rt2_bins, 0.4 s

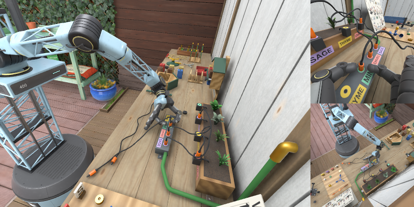R 936 92 57, 51 -77 -38, -84 -55 -2, 25, tips 0 -25 158, 30 120 161, 0 23 160, -30 124 158. Camera 1020 -504 586, -23 79 -56, 95 31 5

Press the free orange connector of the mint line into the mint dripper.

0 106 135 140 142 151 152 213 128 128 128 128 129 127 128 128 128 128 128 128
